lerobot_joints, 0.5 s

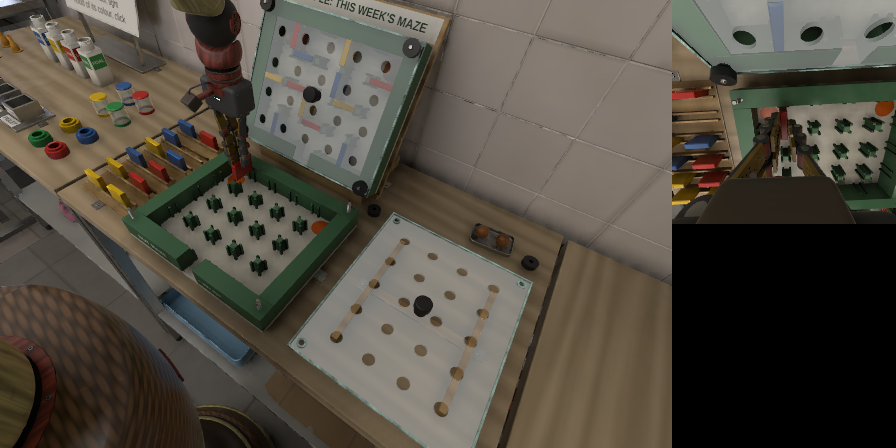R joints -27 27 29 89 0 35 20, 550 262 956, -1 -1 -100, 13 -99 1, 12. Torso joints 332. Base. Camera 220 -294 1453, 51 41 -76, 67 -74 5
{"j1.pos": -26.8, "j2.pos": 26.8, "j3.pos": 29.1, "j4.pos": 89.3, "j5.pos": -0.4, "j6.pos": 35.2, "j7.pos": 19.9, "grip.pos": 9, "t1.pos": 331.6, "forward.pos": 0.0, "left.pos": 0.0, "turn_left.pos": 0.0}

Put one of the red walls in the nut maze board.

{"j1.pos": -26.8, "j2.pos": 27.8, "j3.pos": 29.6, "j4.pos": 88.8, "j5.pos": -0.4, "j6.pos": 34.1, "j7.pos": 19.9, "grip.pos": 6, "t1.pos": 331.6, "forward.pos": 0.0, "left.pos": 0.0, "turn_left.pos": 0.0}
